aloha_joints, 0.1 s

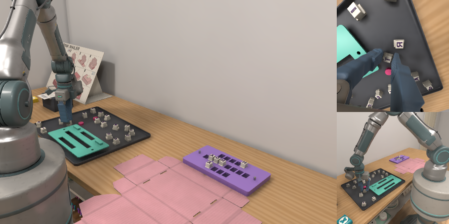R joints -55 42 106 0 32 95, 337 439 796, -1 0 -100, 65 76 -1, 26. Torso joints 145. Base. Camera -66 -869 1371, 55 74 -38, 81 -59 2
[-0.959, 0.741, 1.845, 0.008, 0.560, 1.664, 0.28, 0.145, 0.000, 0.000, 0.000]

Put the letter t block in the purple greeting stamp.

[-0.958, 0.754, 1.845, 0.008, 0.549, 1.662, 0.28, 0.145, 0.000, 0.000, 0.000]
